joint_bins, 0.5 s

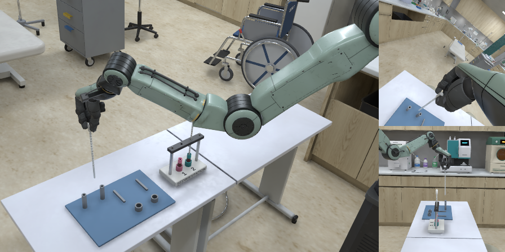R joints -43 37 77 -25 -86 41, 650 424 1078, 1 1 -100, 100 -6 1, 3, tips 19 44 149, 31 67 150, 8 65 149, -14 45 76. Torso joints 786. Camera -179 942 1742, 54 -63 -56, -71 -69 9

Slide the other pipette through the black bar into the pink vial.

152 97 212 136 89 88 0 128 128 128 128 128 128 128 128 128 128 128 128 128
